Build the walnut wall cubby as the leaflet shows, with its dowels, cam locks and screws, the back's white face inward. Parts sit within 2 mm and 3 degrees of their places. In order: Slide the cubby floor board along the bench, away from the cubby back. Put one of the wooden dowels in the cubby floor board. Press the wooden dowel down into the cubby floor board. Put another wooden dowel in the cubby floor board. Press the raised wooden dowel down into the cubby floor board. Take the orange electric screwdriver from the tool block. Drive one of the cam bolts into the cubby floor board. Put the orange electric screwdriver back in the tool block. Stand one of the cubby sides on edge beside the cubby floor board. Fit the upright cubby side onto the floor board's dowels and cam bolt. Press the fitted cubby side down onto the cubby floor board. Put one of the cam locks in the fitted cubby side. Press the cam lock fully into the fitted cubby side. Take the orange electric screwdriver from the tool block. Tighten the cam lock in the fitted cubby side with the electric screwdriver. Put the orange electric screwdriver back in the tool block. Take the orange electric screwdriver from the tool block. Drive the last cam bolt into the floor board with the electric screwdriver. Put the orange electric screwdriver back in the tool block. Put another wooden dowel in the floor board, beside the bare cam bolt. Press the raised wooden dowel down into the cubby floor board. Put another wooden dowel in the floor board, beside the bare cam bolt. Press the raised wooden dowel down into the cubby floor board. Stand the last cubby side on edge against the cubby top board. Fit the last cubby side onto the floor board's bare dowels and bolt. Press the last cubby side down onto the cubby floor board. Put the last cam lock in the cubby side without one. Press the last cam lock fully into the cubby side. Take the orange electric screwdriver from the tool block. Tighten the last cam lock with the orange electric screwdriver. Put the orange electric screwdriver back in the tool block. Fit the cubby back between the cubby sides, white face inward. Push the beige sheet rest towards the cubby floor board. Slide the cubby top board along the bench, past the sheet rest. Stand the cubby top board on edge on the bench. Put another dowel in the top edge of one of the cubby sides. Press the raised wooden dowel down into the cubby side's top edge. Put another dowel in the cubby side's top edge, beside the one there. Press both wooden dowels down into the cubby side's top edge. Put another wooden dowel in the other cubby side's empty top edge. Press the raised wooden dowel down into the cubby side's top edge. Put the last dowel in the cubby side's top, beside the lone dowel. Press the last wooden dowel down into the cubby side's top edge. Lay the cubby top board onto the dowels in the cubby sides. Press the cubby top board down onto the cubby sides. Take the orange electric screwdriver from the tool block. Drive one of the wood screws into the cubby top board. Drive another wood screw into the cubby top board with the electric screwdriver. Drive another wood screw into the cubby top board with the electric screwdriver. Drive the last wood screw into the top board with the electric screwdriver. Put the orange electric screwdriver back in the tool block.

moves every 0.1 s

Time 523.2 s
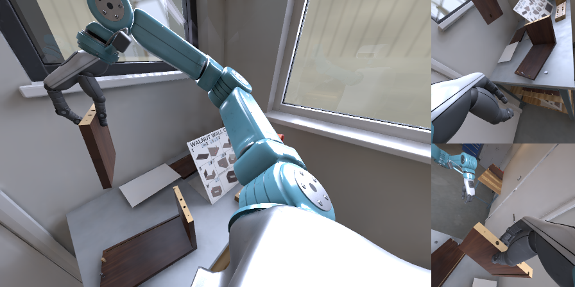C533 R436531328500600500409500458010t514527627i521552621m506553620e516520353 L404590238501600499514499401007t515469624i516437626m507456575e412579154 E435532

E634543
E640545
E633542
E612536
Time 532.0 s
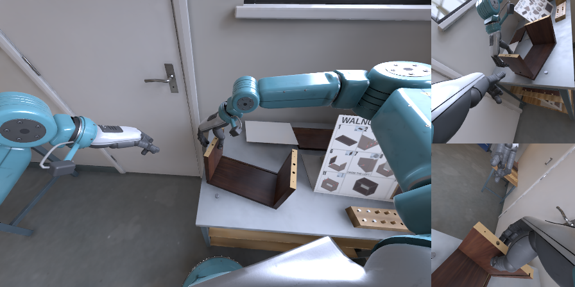C548 R497597337509600495407510536036t515521625i521572625m505572625e586536317 L445584311500600499434499425000t555409584i513407627m503431619e387573250 E484548

Lt467601538i502486496m500468506
Lt470602538m501482500
Lt469604537
Lt472607535i497497498m501496500
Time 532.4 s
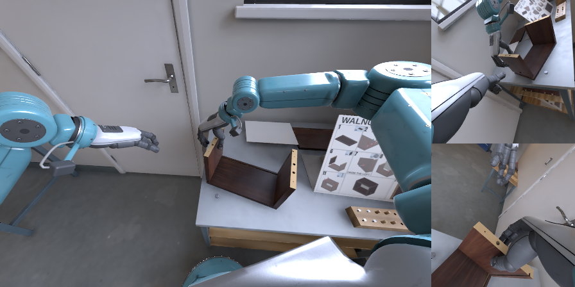C548 R497597337509600495407510536036t515521625i521572625m505572625e586536317 L445584311500600499434499425000t554409585i515396624m503395625e387573250 E484548

Lt486597537i497491496m501496500
Lt505563536i498478488m501489498
Lt520540524i504467479m501467488
Lt524515506i502470478m501465484
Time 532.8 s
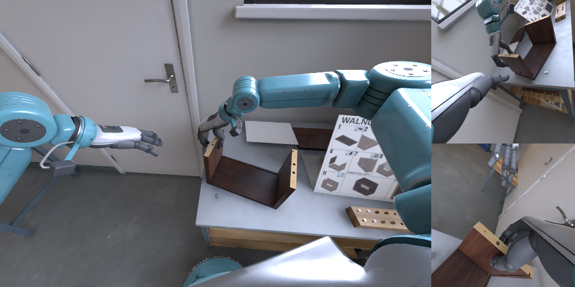C548 R497597337509600495407510536036t515521625i521572625m505572625e586536317 L445584311500600499434499425035t562421598i516372612m503370619e387574250 E484548

Lt515491484i503478480m502469481
Lt496476476i501490490m501487490
Lt487479483i501498498m501497497
Lt489491495i500509509m500507506
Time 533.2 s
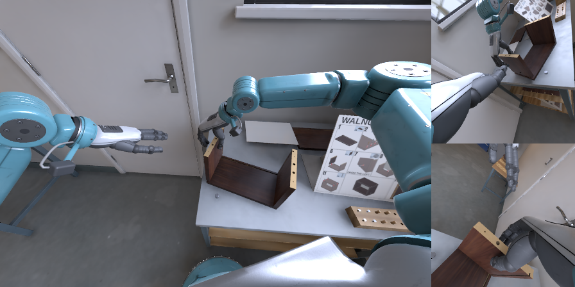C548 R497597337509600495407510536036t515521625i521572625m505572625e586536317 L445584311500600499434499425033t565403576i518359600m504351606e387573250 E484548

Lt492509507i496539525m499542520
Lt487525512i496571527m500587505
Lt476539508i498572515m502591468
Lt468542496i502553501m504559450
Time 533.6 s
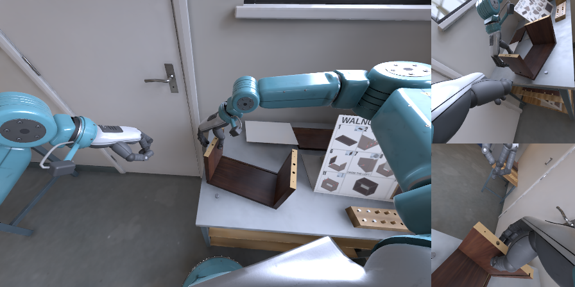C548 R497597337509600495407510536036t515521625i521572625m505572625e586536317 L445584311500600499434499425000t543432588i514434628m505448599e387573250 E484548

Lt476530493i502526496
Lt485518496i500510498
Lt494504497i499504499m500500496
R500499500 Lt497502499i499501499
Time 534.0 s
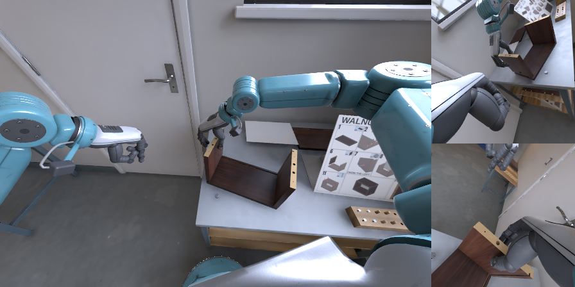C548 R497597337509600495407510536036t515521625i521572625m505572625e586536317 L445584311500600499434499425000t523455581i517450625m506456575e387574250 E484548

R499493501 Lt498501499i499502499
R499487501 Li499501500
R498480501
R498476501 Li500501500
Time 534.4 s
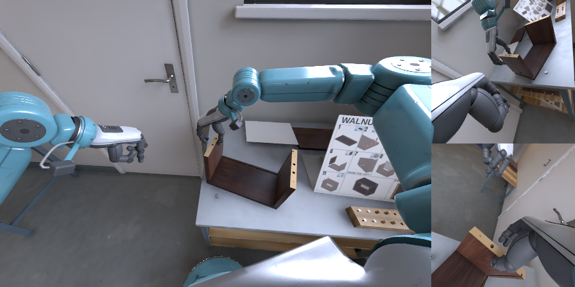C548 R496591338509600495407510536036t515521625i521572625m505572625e585534317 L445584311500600499434499425000t522456580i517452625m506456574e387574250 E484548

R498478501 Lt499500500
R498484501e500489499
R499492500
hold
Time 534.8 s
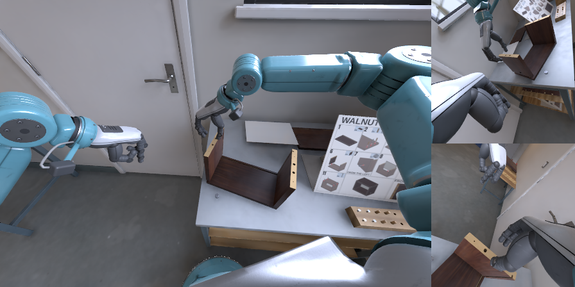C548 R496586338509600495407510536036t515521625i521572625m505572625e585530317 L445584311500600499434499425000t521456580i517452625m506456574e387574250 E484548

hold
R500500500
Ri500501500
Rt515506500i501511501m499505502
Rt540525493i502533496m499523503
Rt550546478i504552486m500556495
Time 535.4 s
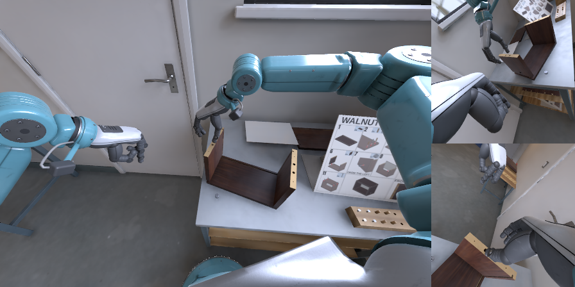C548 R496586338509600495407510536042t544534623i522595624m504588629e585530317 L445584311500600499434499425000t521456580i517452625m506456574e387574250 E484548

Rt536560462i505555474m500569479
Rt502561455i503537476m501552475
Ri502517485
Rt489516488i500503497m500504496
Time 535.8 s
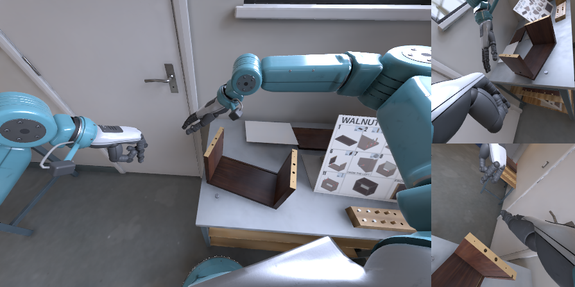C548 R496586338509600495407510536032t563598578i526641600m504649606e585530317 L445584311500600499434499425000t521456580i517452625m506456574e387574250 E484548

Rt496500501i496489511m500491508
Rt497486510i491459526m499452521
Rt489473513i492429526m500410501
Rt477461507i495427514m502412467
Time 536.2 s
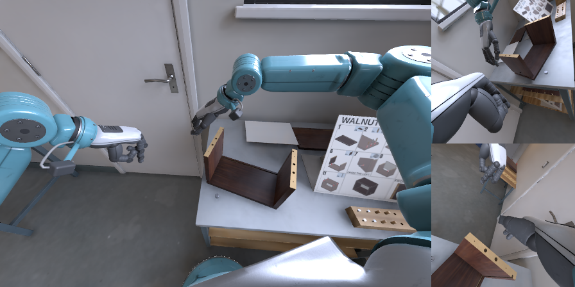C548 R496586338509600495407510536000t551583588i517587628m504576620e585530317 L445584311500600499434499425000t521456580i517452625m506456574e387574250 E484548

Rt469458495i500445499m503447452
Rt477469493i500474496m502483468
Rt486483494
Rt494496497i500501500m500499494
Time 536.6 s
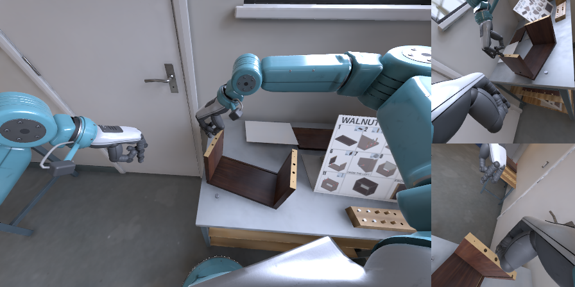C548 R496586338509600495407510536000t524546582i517550625m506543578e585530317 L445584311500600499434499425000t521456580i517452625m506456574e387574250 E484548

Rt497498498i500498499 L501500500
R503499504501500503500t498498499 L509499502501499499500
R507497508502499507500t497499499i500501500 L519499504502498497500
R513495513502499512500t499500499i500502501 L531498506504497496500
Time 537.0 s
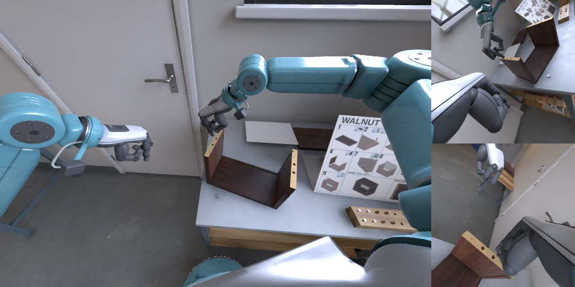C548 R497585340502600497407503536000t522544581i518546624m506543574e588531316 L450584312503600501436503424000t521456580i517452625m506456574e389574251 E484548

R516493516503499516500t499501499i500502501 L539497508505496495500
R518493518503499517500 L546497509505495494500
R517494519503499517500 L548497510505494494500
R514501516503499514500 L549497510506494494500
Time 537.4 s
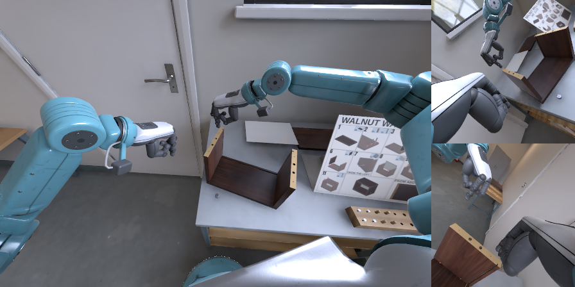C548 R503582348478598501408479534000t521544580i518548625m506543574e600538310 L470583317510599509442513419000t521456580i517452625m506456574e399578260 E484548

R510507511503499509500 L549496510506495493500
R505509505501500504500 L547497509506495493500
R501508501500500502500 L544498509506495494500
R500505500 L533504506505496495500
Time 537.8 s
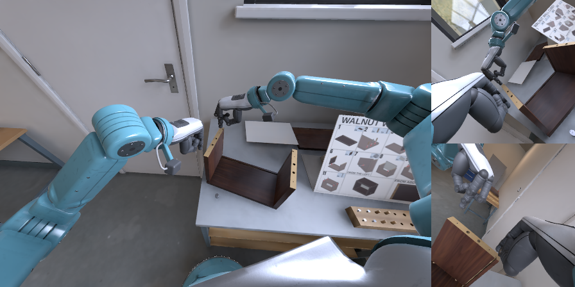C548 R505585350472596502410473533000t521544580i518548625m506543574e603542307 L489582321518597518450525417000t521456580i517452625m506456574e412582267 E484548

R500502500 L521509504
L509511502501499499500
L503508501
hold
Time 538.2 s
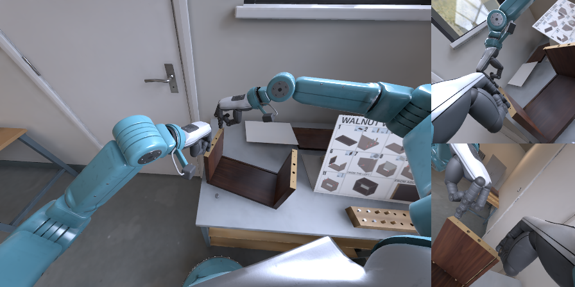C548 R505586350472596502410473533000t521544580i518548625m506543574e603542307 L493585322519596519452527417000t521456580i517452625m506456574e416585266 E484548

hold
L500500500
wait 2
R499504500 L499504499
R499508499 L499508499501500499500
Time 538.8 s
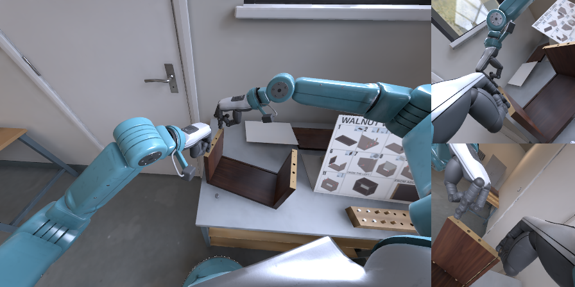C548 R505587350472596502410473533000t521544580i518548625m506543574e603542308 L493587322520596520452527417000t521456580i517452625m506456574e416586266 E484548

R499509499 L499509500
R499507500 L500508500
R500507500 L500507500
R501508500 L500509500
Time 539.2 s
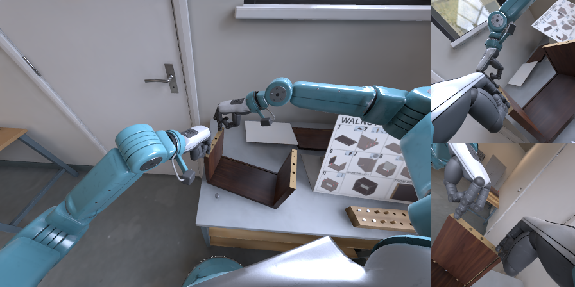C548 R505589350472596503410472533000t521544580i518547624m506543574e603543308 L493589322521596521452529417000t521456580i517452625m506456574e415588264 E484548

R501511500 L500511500
R501512501 L500513500
R501514501i499501500 L500514500
R501516501 L500516501
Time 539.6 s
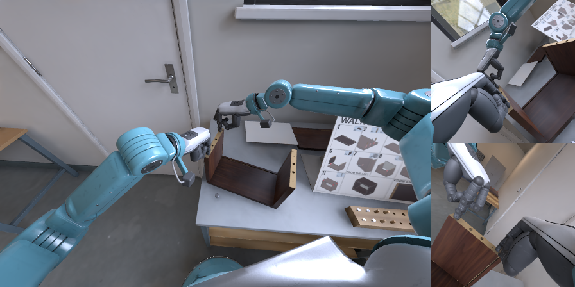C548 R504590350471596503410471533000t521544580i517547624m506543574e603544308 L493590322521595522452530417000t521456580i517452625m506456574e415589263 E484548

R501518501499500498500 L500518501i500501500
R502519501 L500519501
R502521501i499503501e497503502 L500521501
R502523501e497503502 L501522501
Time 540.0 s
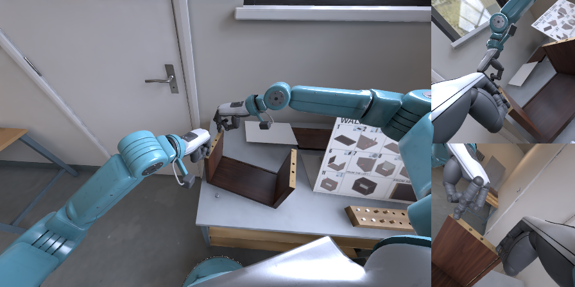C548 R504591351470595504410471533000t521544580i517547624m506543574e603545309 L493591323522595523452531418000t521456580i517452624m506456574e415590263 E484548

R502524501 L501524501i500499500
R502525501i499503501 L500525501
R502525501i499503501 Li500499500
hold
R503524501i499503501
L501523501
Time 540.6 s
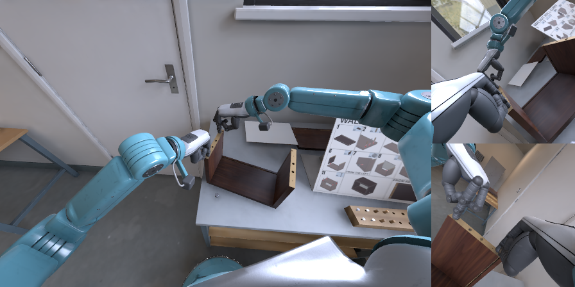C548 R504592351469595504411470533000t521544580i518546624m506543574e603545309 L493592323522594524453532418000t521456580i517453624m506456574e414590262 E484548

hold
R503525501 L501525501
R503526501 L501526501
hold
hold
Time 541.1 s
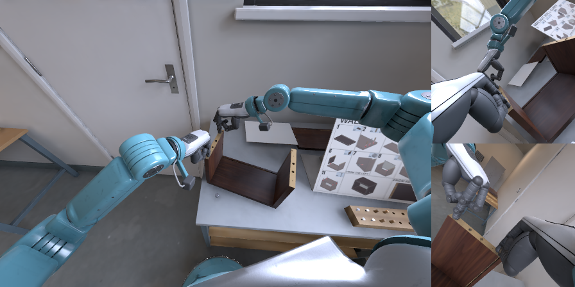C548 R504592351469595504411470533000t521544580i518546624m506543574e603545309 L493592323523594524453532418000t521456580i517453624m506456574e415591262 E484548

R503518501 L500518501
R503510501 L500510501
R502501501i499503500 L501500502i500498500
R501492501 L501491501
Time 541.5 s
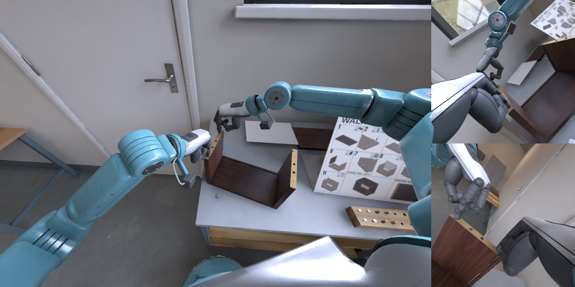C548 R505591349472596502410472533000t521544580i517549625m506543574e603544308 L493592322521595521452529417000t521456580i517453624m506456574e415589262 E484548

R501485501i499503500 L501484500
R500483500i500501501 L500483499i500499500
R500490500i500498500 L499490500
Ri500501501 Li500499500
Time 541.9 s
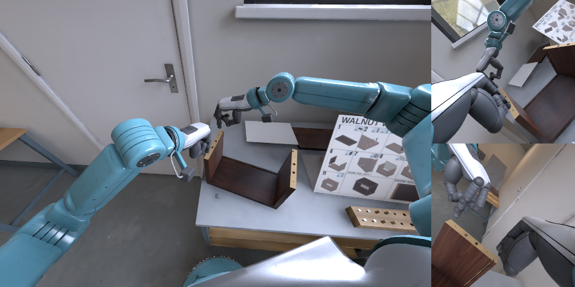C548 R505586350472596502410473533000t521544580i517550625m506543574e603542308 L493586322520596520452528417000t521456580i518454624m506456574e416586265 E484548

Ri500498500 Li500499500
Ri500498500
Li500499500
hold
Li500499500
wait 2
Li499500500
hold
R500502500 Li500498501
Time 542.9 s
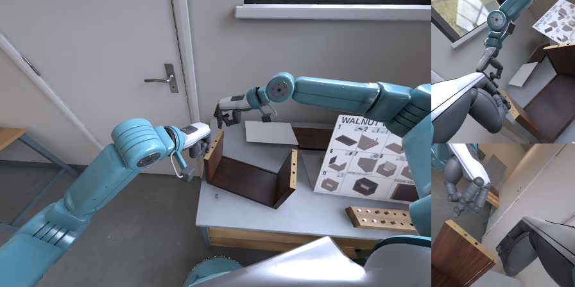C548 R505586350472596502410473533000t521544580i517548625m506543574e603542308 L493586322520596520452528417000t521456580i518456623m506456574e416586265 E484548

L500501501i500498501
Li500498501
L500501500i499498501
hold
R501499500 L500500500
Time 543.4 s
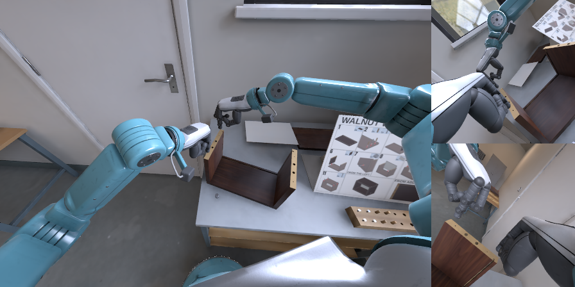C548 R505586350472596502410473533000t521544580i517548625m506543574e603542308 L493586322520596520452528417000t521456580i517453624m506456574e416586265 E484548

R506496502 L500494500
R513492504 L500486500
R522486506 L500478500
R529482508 L500475500e498480515
